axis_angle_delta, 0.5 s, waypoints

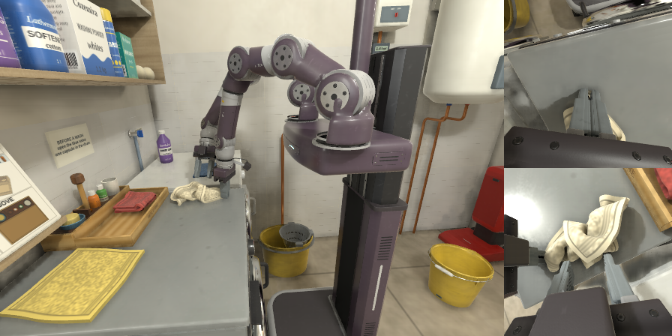R 471 -179 77, 14 51 -85, 96 -28 -1, 46. L 380 -112 14, 8 -3 -100, 38 92 0, 4. Base. Camera 289 707 416, -2 -94 -34, -100 4 -4

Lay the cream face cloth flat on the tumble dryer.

right position: 0.3 1.4 -3.7; rotation: 0.71 -0.67 0.21 1.1
left position: 0.0 0.1 -0.3; rotation: 0.47 0.88 0.06 0.3; gripper: 0.0
base: 0.0 0.0 0.0
